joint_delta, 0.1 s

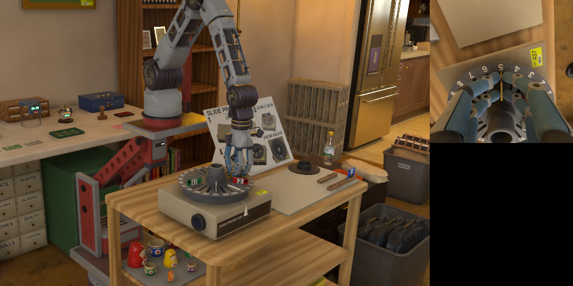R joints 11 37 111 -1 31 5, 711 -101 981, 0 -1 -100, 97 -25 0, 2, tips 18 -9 147, 18 9 147, -18 9 146, -18 -9 146. Torso joints 539. Base. Camera 1654 -1188 1542, -66 68 -31, 71 70 3

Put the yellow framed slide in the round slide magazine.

R500500500500501500512t500492500i500508500m500506500r500493500 B500500500
